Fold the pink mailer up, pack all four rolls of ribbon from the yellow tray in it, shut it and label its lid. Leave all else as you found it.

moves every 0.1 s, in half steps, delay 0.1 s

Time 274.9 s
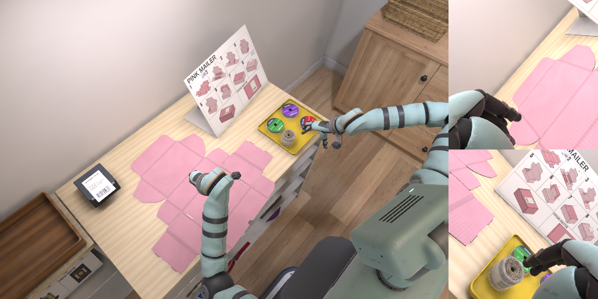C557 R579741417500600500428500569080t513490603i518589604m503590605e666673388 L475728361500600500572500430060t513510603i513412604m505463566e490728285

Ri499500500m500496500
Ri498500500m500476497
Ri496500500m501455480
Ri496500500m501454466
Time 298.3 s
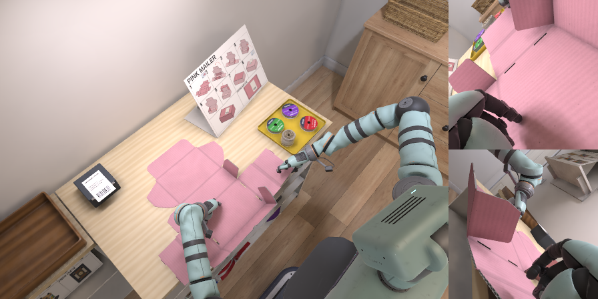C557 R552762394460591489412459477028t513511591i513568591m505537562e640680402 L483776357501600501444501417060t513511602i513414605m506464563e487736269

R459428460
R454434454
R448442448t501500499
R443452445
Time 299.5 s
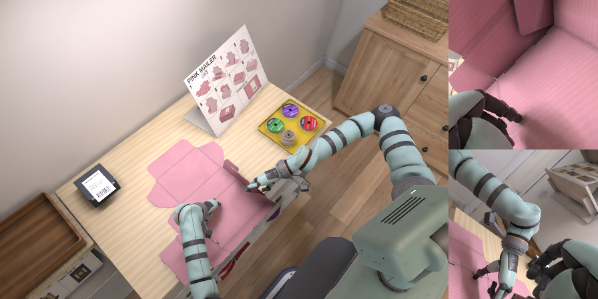C557 R519740361461591489412459477028t513511590i513568591m505537563e621696404 L483776357501600501443501418059t513511602i513414605m506464563e487736270

hold
hold
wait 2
R497500498t500499500
R497502498
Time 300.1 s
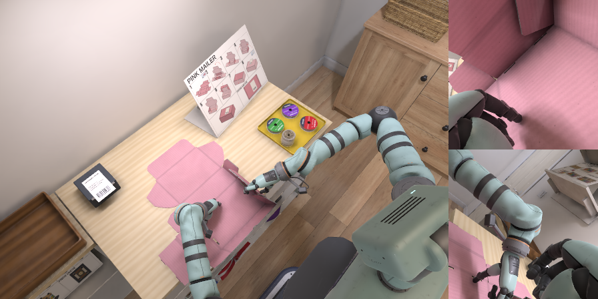C557 R519740361460591489412459477028t513511590i513568591m505537563e621697404 L483776357500600501443501418059t513511603i513414605m506464563e487736270

Lt500495500
hold
hold
hold
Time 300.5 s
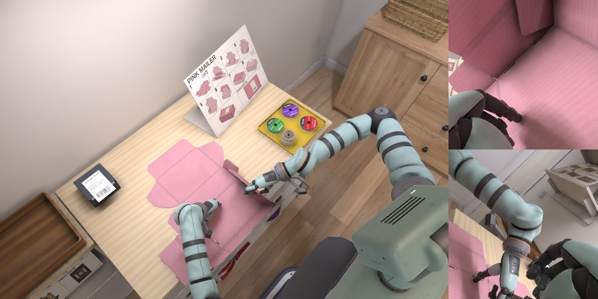C557 R519741361460591489412459477029t513511590i513568591m505537563e621697404 L483776357500600501443501418060t513511602i513414605m506464563e487736269

hold
R503478499t500498500i500502500
R507458500t502492505i500507506 Lt500494501
R506444502499504497500t501486511i500512513
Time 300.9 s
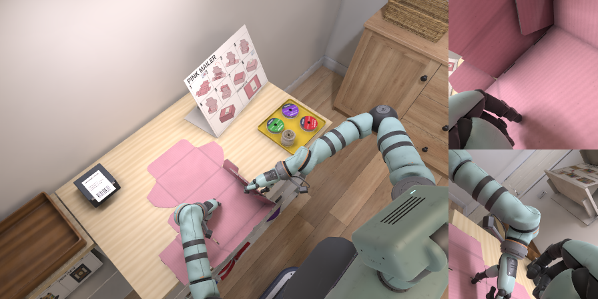C557 R520736361460591489412459477032t513509592i513570593m505537563e622693405 L483776357501600501443501418060t513511602i513414605m506464563e487736269

R501442503500510493500t499483512i500514513
R484464506502518487500t497484507i500512507
R466492508503524481500t499491502
R458506508503528478500t500497500i500504499
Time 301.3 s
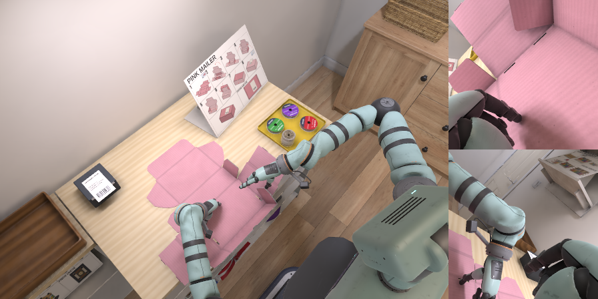C557 R517729363468595495406468488059t512490603i513587605m505537563e616687405 L483776357500600501444501417060t513511602i513414605m506464563e487736269

R459514507501530477500 L499516494
R463524509501530477500 L499494494
R466536511501528477500 L497466493t500494501
R474562514501526477500 L496430495t500500501
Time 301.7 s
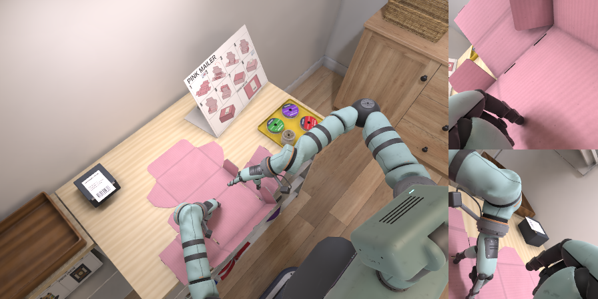C557 R509735366485599500402486510060t513490603i513589604m505537563e601687403 L482773356500600500443500418049t513505603i514424607m506464563e486735269

R486584514500524478500 L498406492503496499500t500504501i499493498
R494596513498520482500 L505418474509488497500i499487497e485496468
R497602512497516486500 L508442460516478494500i498487497
R498604506500510493500 L510460453519472493500t500502500
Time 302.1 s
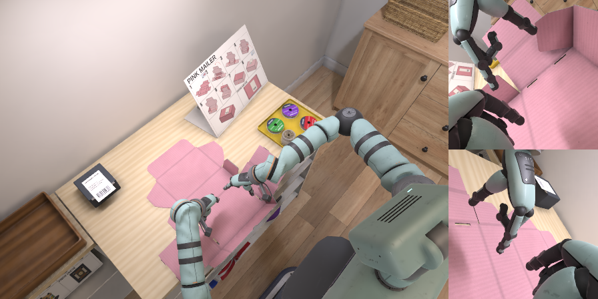C557 R507756369500600499403500525061t513490603i513589604m505537563e593697400 L483756352502600507451507413058t513509604i513414605m506464563e482734261

R500604500 L511470452519472493500
R504590498 L511474452519472493500
R503572499 L511476452520472492500
R503548499 L511476452520474492500
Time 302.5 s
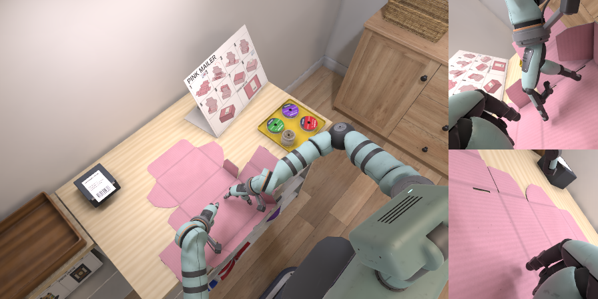C557 R506776369501600500404501527061t513490603i513589604m505537563e592710396 L485750342503597523472523407061t513511603i512411604m506464563e485741245

R504526498 L512476453519474493500
R506526499 L512480453519472493500e549536441
L512484450519472493500e560538439
Rt502501501i502499501 L518498437518474495500e576536426
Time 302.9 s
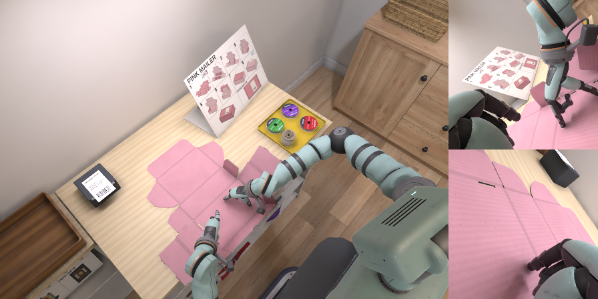C557 R506776369501600500404501527062t511489603i511590603m505537563e592711395 L488745331502593538493538408061t513511603i512411604m506464563e496748231

Rt503501501i503498501 L523514426517476497500
L527532424513480499500
Ri503498501 L522548435507486500500
Rt503502500i503498501 L502558472
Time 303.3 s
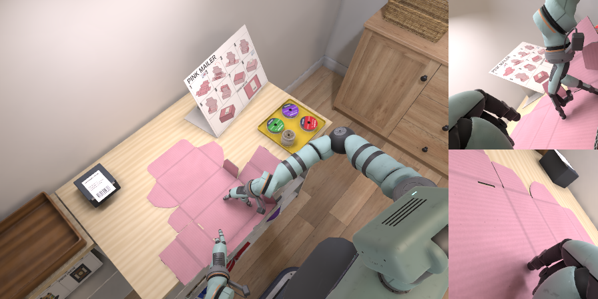C557 R506776369500600500404500527062t511489603i512590603m505537563e592711395 L493752315496588547507547412061t513511603i512411604m506464563e517753212

Ri504497502 L482562509500498500500e526508501
Rt504501501 L476554522e510510517
Rt505502501i504496502 L482540519
Rt506502501 L491520511
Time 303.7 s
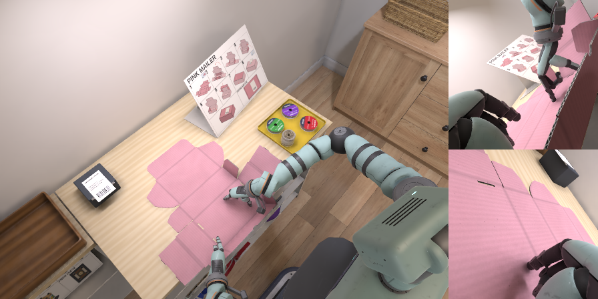C557 R506776369500600500404500527062t512488603i513590604m505537563e592711395 L489764318496588547508547412061t513511603i512411604m506464563e520754213

Rt504503501 L495504504
hold
Rt504504501
Ri503496502
hold
Rt504505501 L498498503
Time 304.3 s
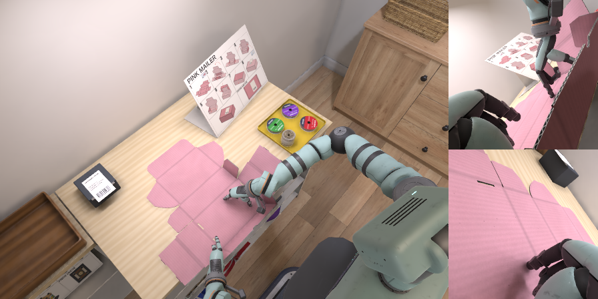C557 R506776369500600500404500527062t513489603i513590603m505537563e592711395 L489764318496588547508547412061t513511603i512411604m506464563e520755214

Ri503495502 L497498505
hold
Ri503494502
hold
Rt504505500
Ri502492503
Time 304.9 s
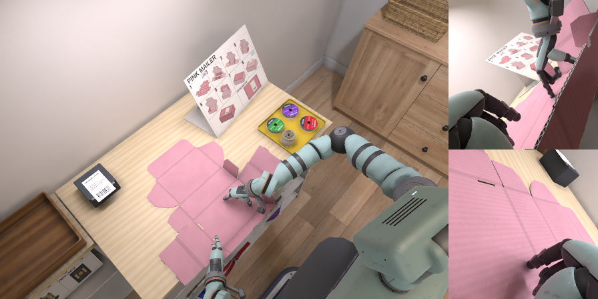C557 R506776369501600500404501527062t513489603i513591603m505537563e592710395 L488764318496588547508547412061t513511603i512411604m506464563e520755214

hold
Rt505506501
Ri502491503
hold
Ri502490503
Rt504506502
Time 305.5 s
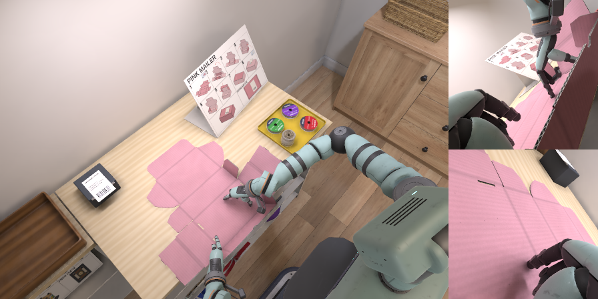C557 R506776369500600500404500527063t513488602i513591603m505537563e592710395 L488764318496588547508547412061t513511603i512411604m506464563e520755214

hold
Ri502489504
hold
Ri502489503
Ri502489503
hold
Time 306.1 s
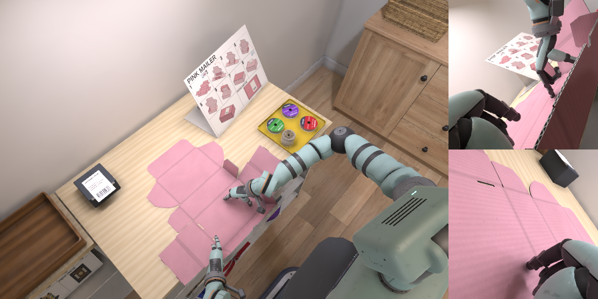C557 R506776369500600500404500527063t513488602i513590603m505537563e592711395 L488764318496588547508547412061t513511603i512411604m506464563e520755214

hold
Rt504506501
Ri502488503
hold
Ri502487503
hold
Ri502485504
Ri502483504
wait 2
R504526498499500497500
hold
L489494512
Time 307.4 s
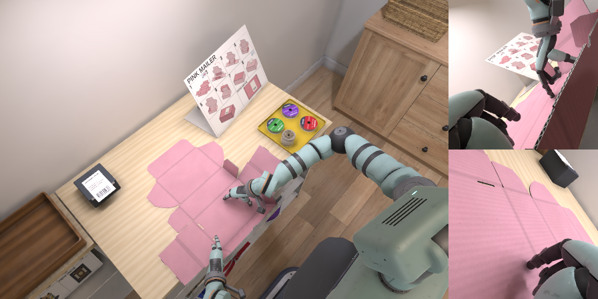C557 R506776369500600500404500527063t513488602i513590603m505537563e592711395 L488764318496588547508547412061t513511603i512411604m506464563e520755214

L476490525500498500500
L463490538500494500500
L454492546500492500500
L459494554500488500500t500499500e488514564
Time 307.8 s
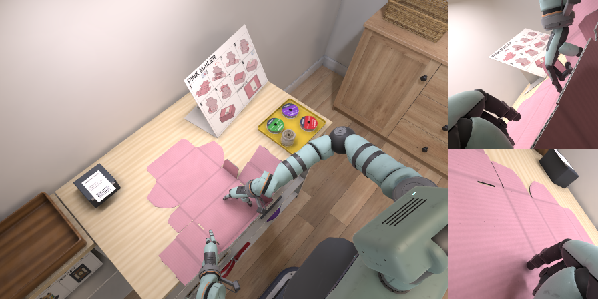C557 R506776369500600500404500527063t513488602i513590603m505537563e592711395 L481762326494588547511547413062t513511603i512411604m506464563e514755222

L470496559500482500500
L488494564500480500500
L506492567500482500500t499497501
Rt504507501 L528494559500482500500e538512562
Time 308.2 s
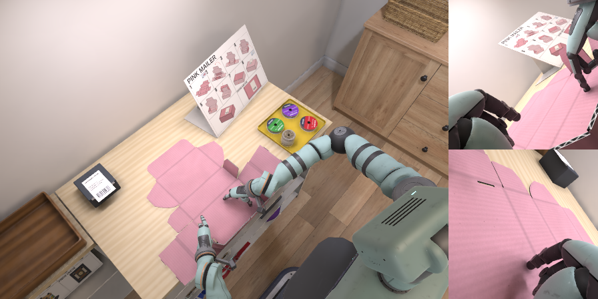C557 R506776369500600500404500527063t513488602i513590603m505537563e592711395 L478761339489588546523547415062t513512603i512411604m506464563e517759239

L545492547500480500500e540510541
L559492527499480502500t500497501e543508519
L564494509499482502500t501498500e545508501
L555498496500486500500e535506487
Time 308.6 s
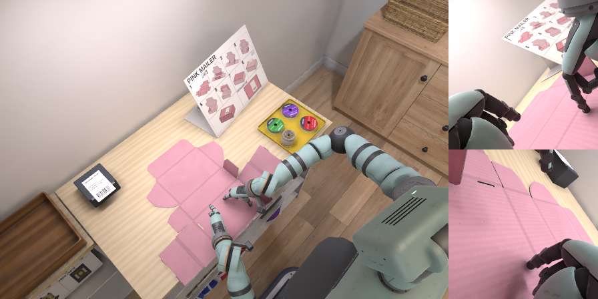C557 R506776369500600500404500527063t513488602i513590603m505537563e592711395 L490760346482588543534547419059t511509603i512411604m506464563e526761244

L541504489500490500500e522504481
L522504493t502501500e512502486
Rt504508502 L506502499t502501500e503502495
Lt502500500
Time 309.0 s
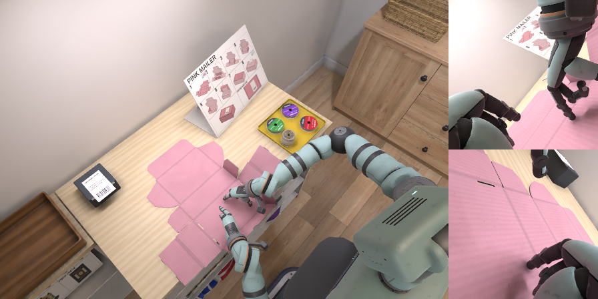C557 R506776369500600500404500527063t513488602i513590603m505537563e592711395 L496760344479588542538547420058t512508603i512411604m506464563e530761242

Lt502500500
Lt502500499
Rt504509502 Lt502499499
Lt502499500
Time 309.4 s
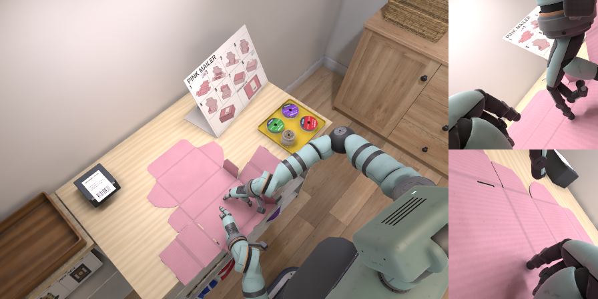C557 R506776369500600500404500527063t513488602i513590603m505537563e592711395 L496761344480588542538547420057t514507603i512411604m506464563e529762242

L498502499t502499500
Lt501500500
Rt504509502
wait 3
Rt504510502 Lt499500500
hold
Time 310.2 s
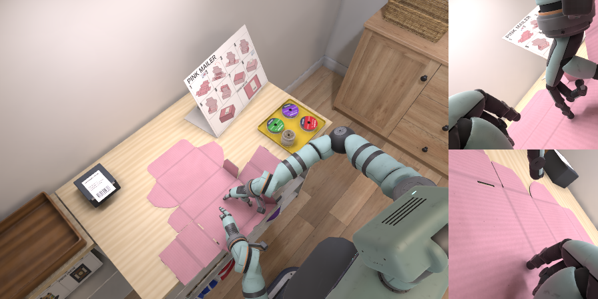C557 R506776369500600500404500527063t513488602i513590603m505537563e592711395 L496761344480588542538547420056t515506603i512411604m506464563e530762241

L485492504500504500500t499497501i500505501e469496499
L464480510498508499500t499491496i500510498e421486503
L447460510495514497500t499485488i500511496e398476511
L441436509493518496500i500512489e393464522
